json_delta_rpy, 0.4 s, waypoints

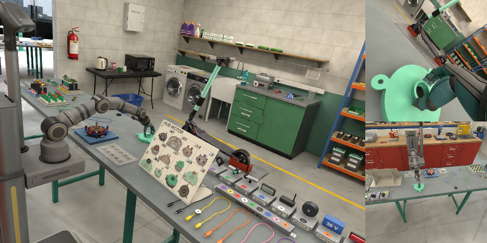R 703 27 35, 0 0 -100, 100 4 0, 39, tips 13 13 105, 18 65 105, 3 65 105. Base. Camera -402 -1220 773, 71 61 -34, 68 -71 15

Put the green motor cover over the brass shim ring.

{"arm": {"position": {"x": 0.9, "y": 0.2, "z": 43.8}, "grip": 0.30, "thumb": {"thumb_x": 0.7, "thumb_y": 27.8, "thumb_z": -8.0}, "index": {"index_x": -0.2, "index_y": -18.0, "index_z": -4.0}, "middle": {"middle_x": 1.0, "middle_y": -10.0, "middle_z": -2.0}}}
